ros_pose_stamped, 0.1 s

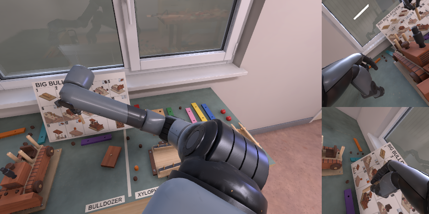R 647 -274 195, 5 -2 -100, 100 -1 5, 1, tips 17 37 123, 24 54 125, 6 55 124, -14 43 57. L 742 123 126, 24 -23 -94, -68 65 -34, 35, tips 17 -11 123, 27 -81 125, 6 -44 75, -13 -41 67. Base. Head -58 42. Camera 95 -71 637, 39 -63 -67, -85 -53 0
right_pose: {position: {x: 0.6472, y: -0.2740, z: 0.1954}, orientation: {x: 0.711, y: 0.703, z: 0.009, w: 0.024}}
right_gripper: {position: 0.0009}
right_thumb: {thumb_x: 0.0167, thumb_y: 0.0368, thumb_z: 0.1231}
right_index: {index_x: 0.0241, index_y: 0.0538, index_z: 0.1246}
right_middle: {middle_x: 0.0056, middle_y: 0.0546, middle_z: 0.1244}
right_ring: {ring_x: -0.0135, ring_y: 0.0427, ring_z: 0.0567}
left_pose: {position: {x: 0.7419, y: 0.1226, z: 0.1262}, orientation: {x: -0.389, y: 0.905, z: -0.158, w: 0.065}}
left_gripper: {position: 0.0347}
left_thumb: {thumb_x: 0.0172, thumb_y: -0.0109, thumb_z: 0.1232}
left_index: {index_x: 0.0266, index_y: -0.0806, index_z: 0.1250}
left_middle: {middle_x: 0.0056, middle_y: -0.0437, middle_z: 0.0745}
left_ring: {ring_x: -0.0131, ring_y: -0.0406, ring_z: 0.0669}
base: {forward: 0.0000, left: 0.0000, turn_left: 0.000}
head: {pan: -1.011, tilt: 0.732}

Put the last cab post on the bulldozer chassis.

right_pose: {position: {x: 0.6822, y: -0.2333, z: 0.1952}, orientation: {x: 0.682, y: 0.730, z: 0.014, w: 0.025}}
right_gripper: {position: 0.0000}
right_thumb: {thumb_x: 0.0182, thumb_y: 0.0558, thumb_z: 0.1161}
right_index: {index_x: 0.0231, index_y: 0.0433, index_z: 0.1204}
right_middle: {middle_x: 0.0056, middle_y: 0.0445, middle_z: 0.1194}
right_ring: {ring_x: -0.0135, ring_y: 0.0430, ring_z: 0.0568}
left_gripper: {position: 0.0351}
left_thumb: {thumb_x: 0.0168, thumb_y: -0.0104, thumb_z: 0.1232}
left_index: {index_x: 0.0262, index_y: -0.0802, index_z: 0.1249}
left_middle: {middle_x: 0.0056, middle_y: -0.0433, middle_z: 0.0749}
left_ring: {ring_x: -0.0132, ring_y: -0.0406, ring_z: 0.0670}
base: {forward: 0.0000, left: -0.0002, turn_left: 0.000}
